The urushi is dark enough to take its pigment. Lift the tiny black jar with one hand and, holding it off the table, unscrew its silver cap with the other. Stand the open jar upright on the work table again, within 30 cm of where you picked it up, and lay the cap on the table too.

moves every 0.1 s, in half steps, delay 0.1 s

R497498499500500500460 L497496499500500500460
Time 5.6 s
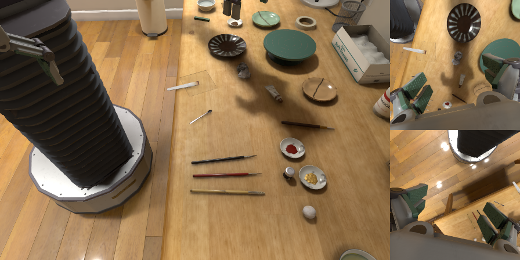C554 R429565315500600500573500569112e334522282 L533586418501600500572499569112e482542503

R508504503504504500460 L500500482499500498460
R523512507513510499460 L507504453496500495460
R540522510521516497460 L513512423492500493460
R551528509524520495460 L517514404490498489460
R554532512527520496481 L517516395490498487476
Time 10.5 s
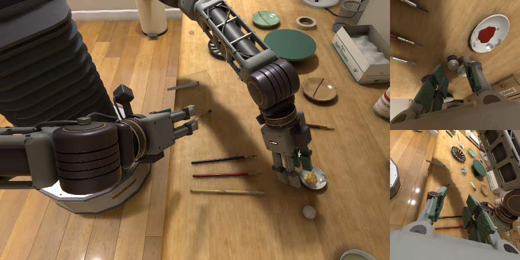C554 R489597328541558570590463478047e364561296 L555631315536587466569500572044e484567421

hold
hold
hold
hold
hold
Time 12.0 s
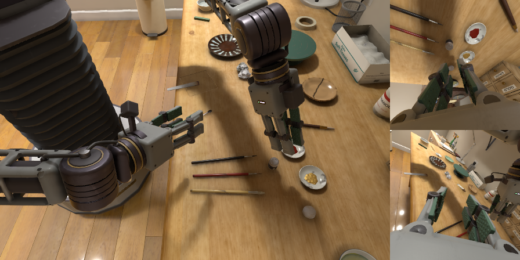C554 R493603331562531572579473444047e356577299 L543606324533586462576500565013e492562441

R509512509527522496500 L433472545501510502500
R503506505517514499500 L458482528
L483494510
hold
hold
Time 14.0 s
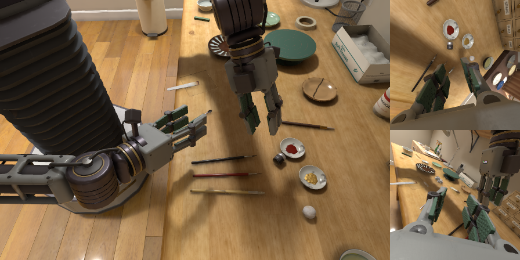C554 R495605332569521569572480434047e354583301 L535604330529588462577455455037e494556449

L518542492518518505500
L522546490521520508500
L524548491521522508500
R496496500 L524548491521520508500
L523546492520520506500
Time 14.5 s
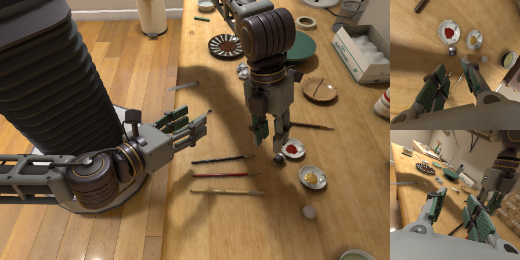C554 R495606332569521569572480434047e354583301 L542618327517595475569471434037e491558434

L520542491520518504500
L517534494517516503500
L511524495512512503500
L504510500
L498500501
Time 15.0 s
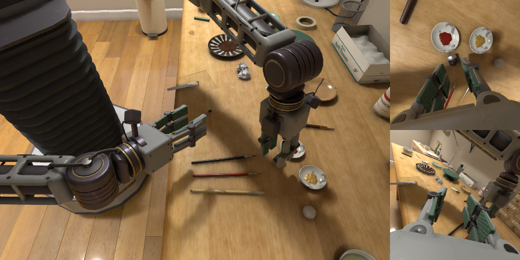C554 R495606332569521569572480434047e354583301 L546627325510599486561483423037e485558417

hold
hold
L498512501
L499528498502498499500
L497532499
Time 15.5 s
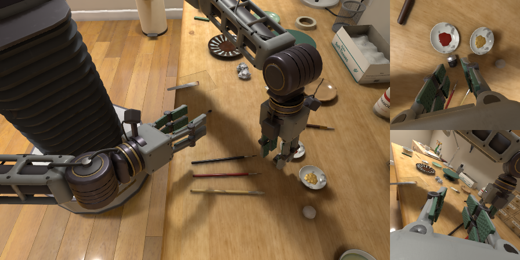C554 R495606332569521569572480434047e354583301 L547630325511599487562483423037e483559415

L496524497499498498500
L498518501
L496512502500498500500
L496504502
hold
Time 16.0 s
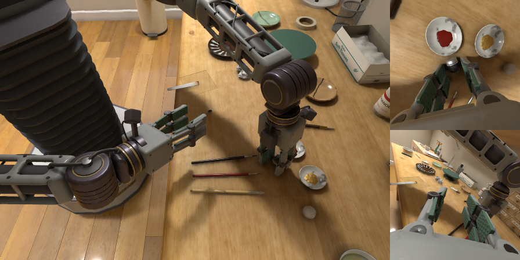C554 R495605332569521569572480434047e354583301 L547636325511599487563483424037e481561412

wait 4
L495496504
hold
hold
hold
L495496503499500498477
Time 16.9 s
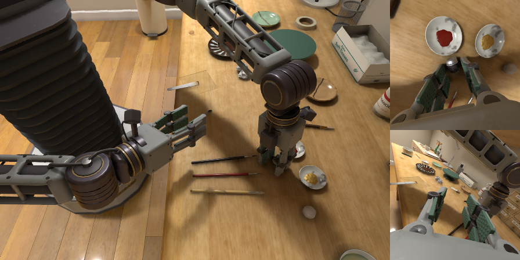C554 R495606332569521569572480434047e354583301 L547636325511599487563483424037e481561413

hold
L495496504500500500500
L497494504
hold
hold
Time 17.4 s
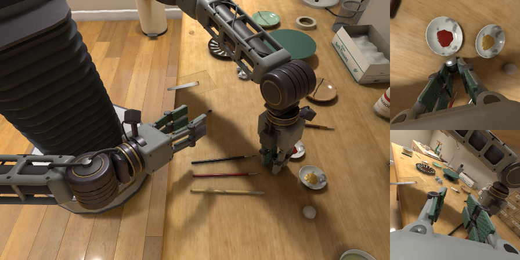C554 R495606332569521569572480434047e354583301 L547636325511599487563483424022e482561413

L495488504500506500491
L494476507502516499500
L492464511504526500500
L491456513504532500500e509478500
L490452516504536500500
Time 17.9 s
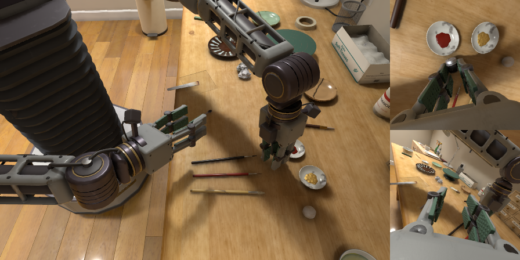C554 R495606332569521569572480434047e354583301 L546630326509599488549485414022e484559416

L490454522505538502500
L487462528505538502500
L484474536507536501500
L483486543507536501500
L481494544505538502500
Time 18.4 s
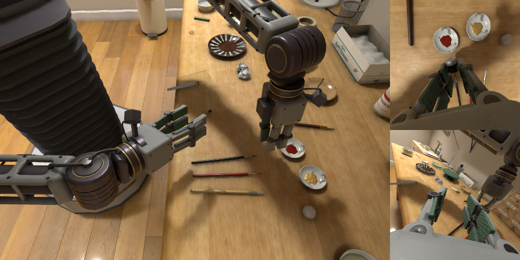C554 R495606332569521569572480434047e354583301 L543622334505599491517490402022e489556426

L482500546505538502500
L482502546507538501500
L481504544507538501500
L481504544504536500500e510498531
L482504546504536500500
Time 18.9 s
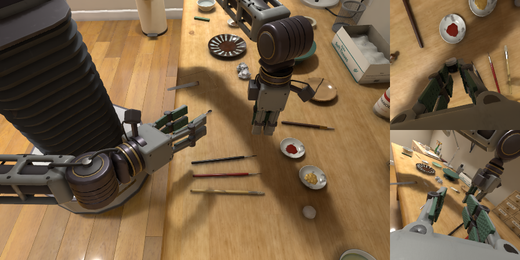C554 R495606332569521569572480434047e354583301 L539624346502600495482495402022e492557439

L483502543505536502500
L484504541507534501500
L486506535506532499500
L487510533504526500500
L487516533503520501500
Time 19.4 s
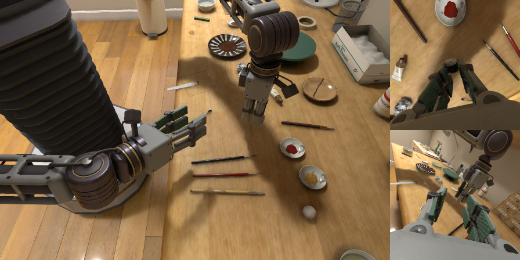C554 R495606332569521569572480434047e354583301 L535626356501600499453500412022e494557448

L488524526503512501500
L492532517
L496534506
L496528502
L496516500
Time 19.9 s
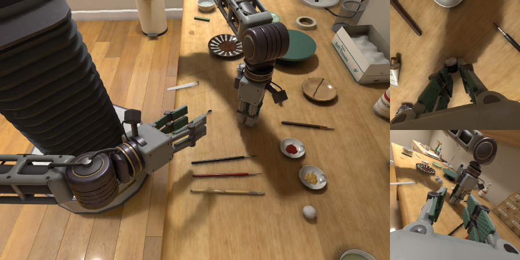C554 R495606332569521569572480434047e354583301 L534635360500600501449501414022e493560451

L498504501
hold
hold
hold
L498498501500500500518
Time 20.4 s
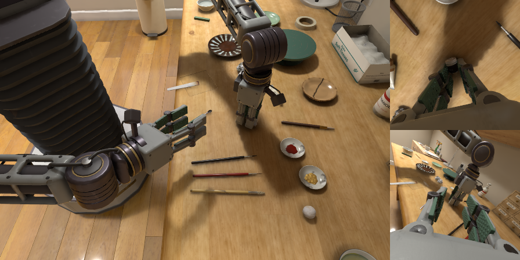C554 R495606332569521569572480434047e354583301 L534636360500600500449500414022e493560451

hold
hold
hold
L503494496
L516496488
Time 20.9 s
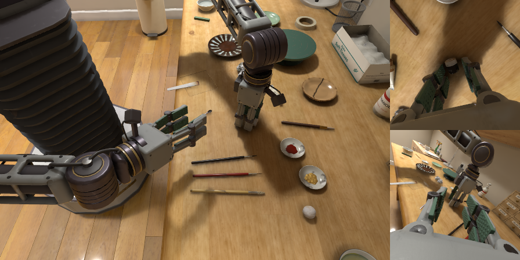C554 R495605332569521569572480434047e354583301 L535636360500600500449500414040e493561450

L527496483
L531496481500498500500
L530496484
L525496486
L514496491499500498500
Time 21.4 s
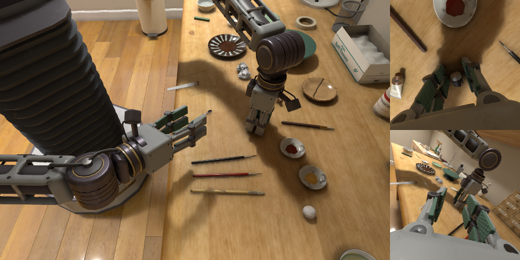C554 R495606332569521569572480434047e354583301 L543636356499600501449500414040e492561441

hold
L497496499
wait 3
L498496501
L500496500
L499496498
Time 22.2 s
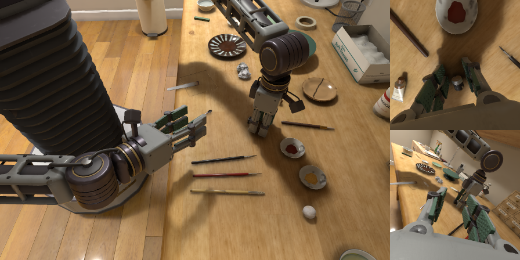C554 R495606332569521569572480434047e354583301 L544636355500600500449500414040e492561440

hold
hold
hold
L498496501500500500473
hold
hold
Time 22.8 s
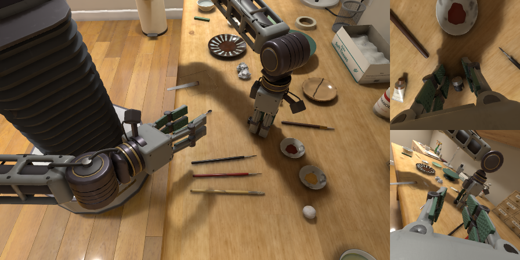C554 R495606332569521569572480434047e354583301 L544636355500600500449500414033e491561439

hold
hold
hold
L496480500
L494450501e504480503
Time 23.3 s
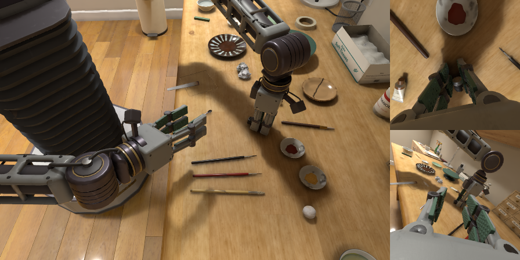C554 R495606332569521569572480434047e354583301 L544636355500600500449500414021e492561439

L488430499496500495500e510472517
L480432496490504487500e511476541
L479446497483506482500
L480458496478506477500
L482466495475508474500
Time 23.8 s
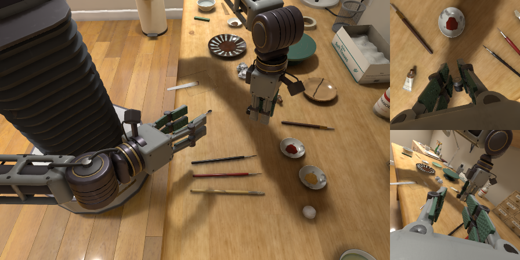C554 R494605332569521569572480434047e354583301 L541621354511599491447498415021e494555453

L480468494474510473500
L480466494474508473500
L480468494475508474500
L480468496475510474500
L480468496474510473500
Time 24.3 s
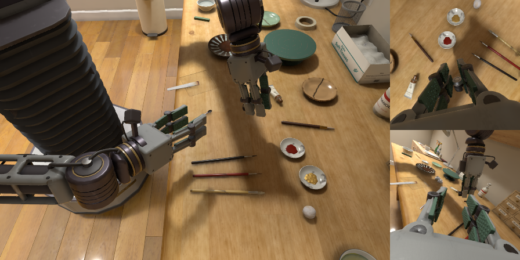C554 R495606332569521569572480434047e354583301 L536613352533588467439493421021e493554471

L478470495472508473500
L477470493472508473500
L475470494474508473500
L475470494474508473500
L473474495474508473500
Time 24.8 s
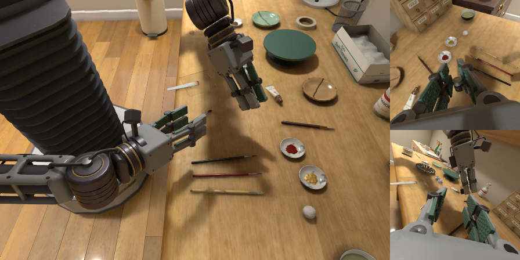C554 R495606332569521569572480434047e354583301 L530606351549567444431491429021e490554483

L472476493474510473500
R499498503504502498500 L470476492474510473500
R502502504508508498500 L471480494477508473500
R504506505514512498500 L471484494477506475500
R505508506519514498500 L471486494477506475500
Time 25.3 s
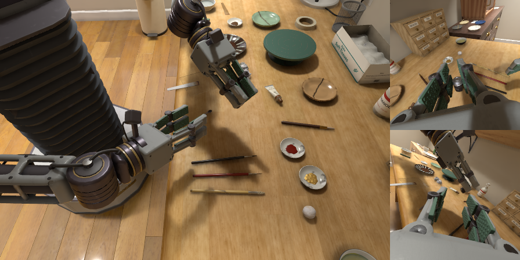C554 R495606333572518567570483430047e353586303 L523601349557539427423493436021e487558489

R506510508519514498500 L471486494477508475500
R508508507521516497500 L471488494477508475500
R508508507521516497500 L471488494477508475500
R505510506518516496500 L471490494478506477500
R504506505516514497500 L476490496482506480500e489536496
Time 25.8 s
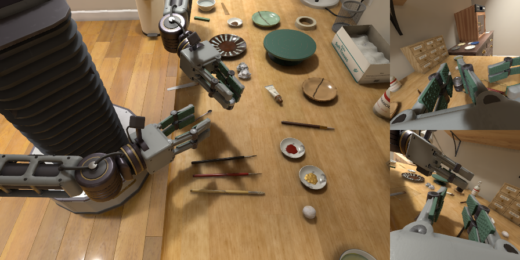C554 R498610334581505559559495420047e350595309 L515598347556511418418498443021e484565491

R502504504513508499500 L483492497487504486500
hold
L497494499
hold
hold
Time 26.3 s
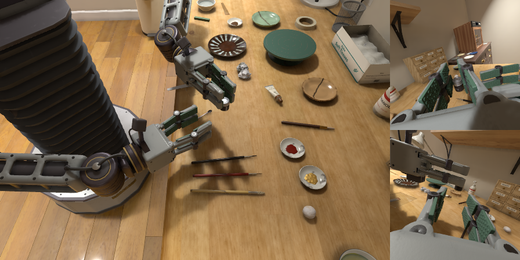C554 R499611335583500555555501417047e350598311 L513597347555500416416500445021e483568491

R501496502
R524498513
R549500524
R556500531
R551502529500502500500
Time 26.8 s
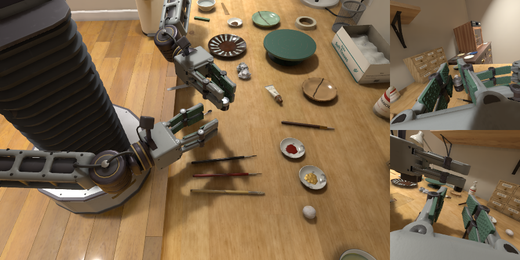C554 R506611338583500555555500417047e359597317 L513597347555500416416500445021e483568491

R538498524
R526496519
R513496509
hold
hold
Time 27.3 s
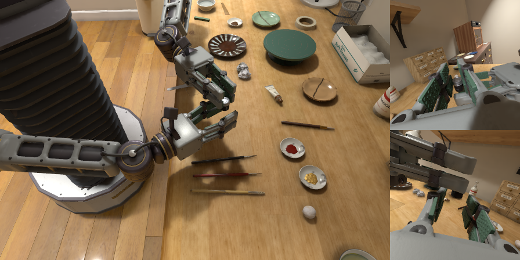C554 R514612343584500555555500416047e366595322 L513597347555500416416500445021e483568491

hold
R496496502500500500465
hold
hold
hold
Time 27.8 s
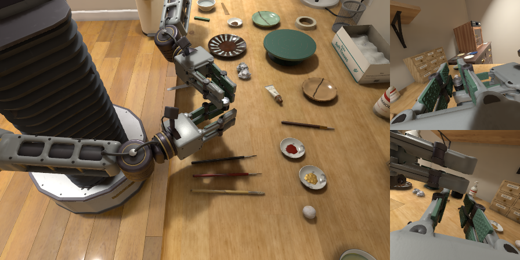C554 R514612344584500555555500416021e366595321 L513597347555500416416500445021e483568491

hold
hold
hold
hold
L496496502500500500516
hold
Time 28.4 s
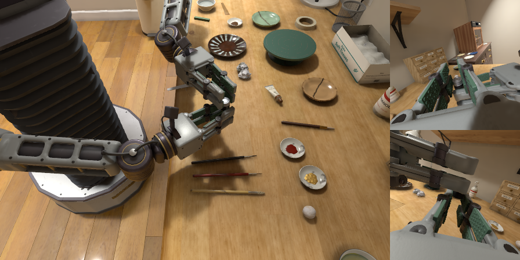C554 R514612344584500555555500416020e366595321 L513597346555500416416500445023e483568490

hold
hold
L497490499505500502500
L499478498515500508500
L499474498521500512500
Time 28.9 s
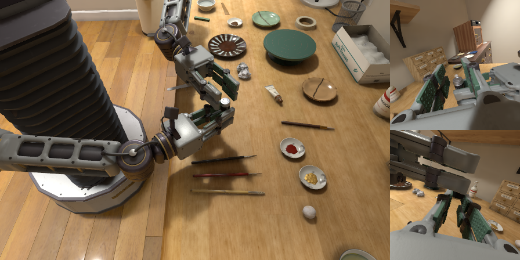C554 R514612343584500555555500416020e366595321 L513596346555505417417500445038e484566491

L496480497523500516500e514462496
L497488499526500517500
L499488498526500517500
L499494498526500517500
L497494499526500517500
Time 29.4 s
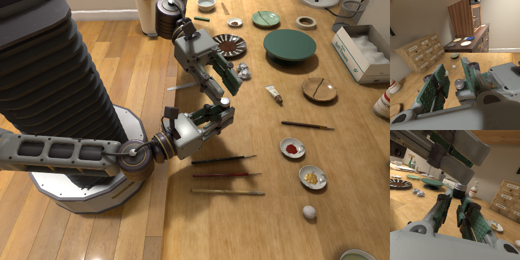C554 R514612343584500555555500416020e366595322 L513593346553532421417500445038e487557490

L497494499526500519500
L496498497529500520500
L496498497529500520500
L497500499532500520500
L497500499533500522500
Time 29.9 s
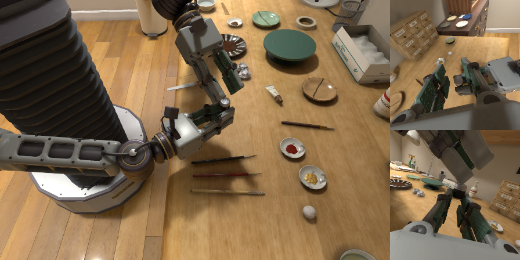C554 R514612343584500555555500416020e366595322 L514593346545559433417500445038e490552484

L497500499533502522500
L497502499532502520500
L497502499532500520500
L495502498532498520500
L495502498532500520500
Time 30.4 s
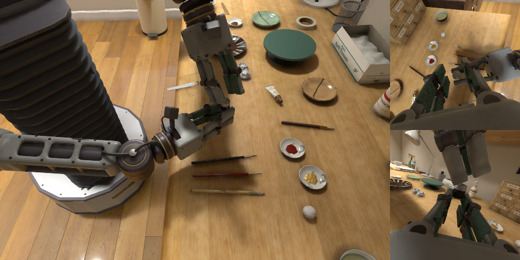C554 R514612343584500555555500416020e366595322 L514595345531584454417500445038e494550472

L497502499532500520500
L498502501532500520500
L497502499532500520500
L497502499532500520500
L497502499531500519500e501486427
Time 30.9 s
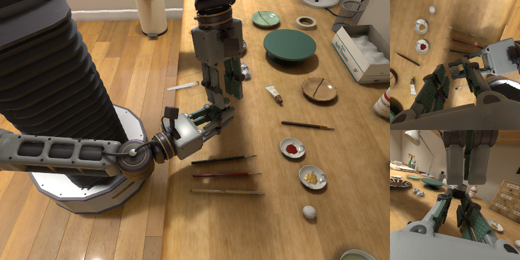C554 R514612343584500555555500416020e366595322 L514596345512597481416500445038e495549455

L497502499528500518500
L498500501525500515500e496486440
L496502502519502511500
L498502501509508505500
L498502501503516501500
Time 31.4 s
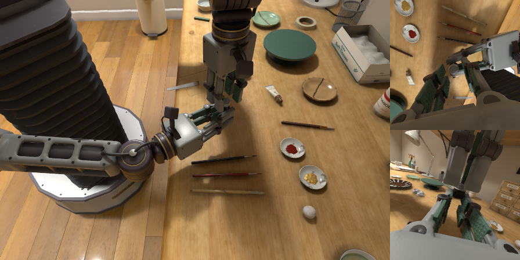C554 R514612343584500555555500416020e366595322 L514598345500600500415500448038e495546444

L498500501499520498500
L497500499499520498500
L497502499500520500500
L497500499500518500500
hold
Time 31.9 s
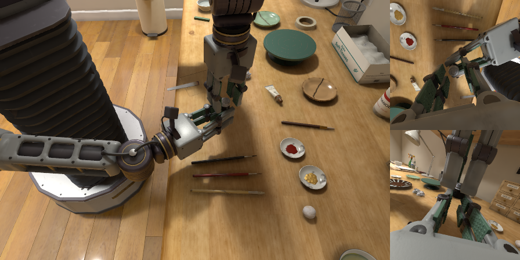C554 R514612343584500555555500416020e366595322 L514599345500600500407500464038e495546443

hold
L496496502500500500473
hold
hold
hold
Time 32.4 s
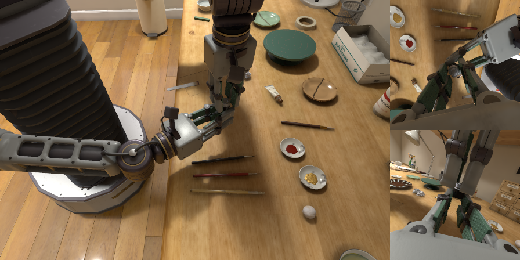C554 R514612343584500555555500416020e366595322 L514599345500600500406500465022e495546444

hold
hold
hold
L496496500500484500500
L497496499500462500500
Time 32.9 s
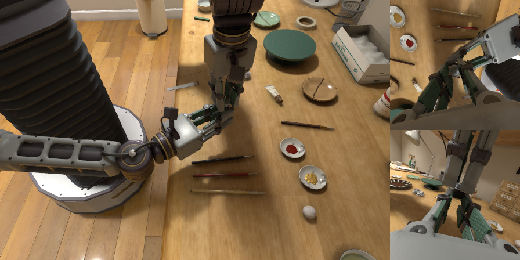C554 R514612343583500555555500417020e366595322 L514599345500600500408500461021e495546444

L497496499500438500500
L498496501500420500500e499500494
L498498501499412498500
L500496500499410498500
L500496500502412499500
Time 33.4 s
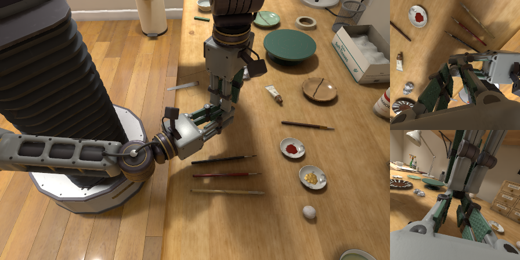C554 R514612344584500555555500416020e366595322 L514599345500600500453500412021e495547444

L500498500502416499500e498498492
L498498501502418499500
L499496503502418499500
L499496503502416499500
L499496503502416499500
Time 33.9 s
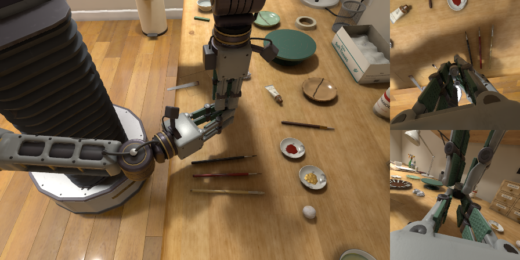C554 R514612344584500555555501416020e366595322 L514599345500600499528500404021e495547443

L499496503502418499500
L499498503504418498500
L499498503504418498500e498498492
L497498504502418499500
L498496505502418499500
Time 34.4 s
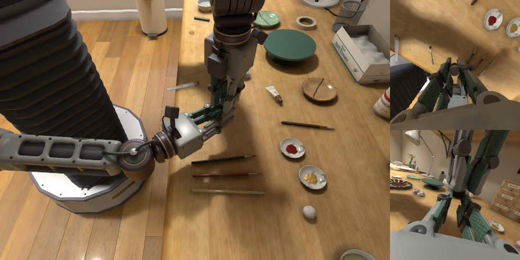C554 R514612344583500555555501417020e366595322 L514599344500600499586499450021e495548444

L498496505503418501500
L497496504503418501500
L496498502503418501500
L496498502503418501500e499500487
L497496504503418501500
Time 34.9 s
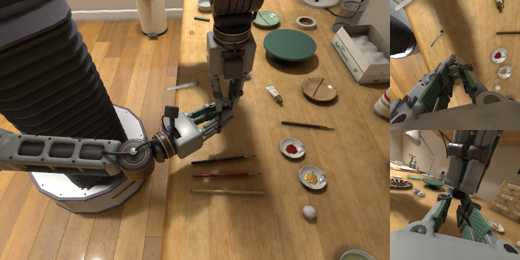C554 R514612344583500555555500417020e366595321 L515599344501600499597499523021e494550443

L495496504503418501500
L495498504504418503500
L495498503502418504500
L495498503501418502500e498504492
L495496503503418501500
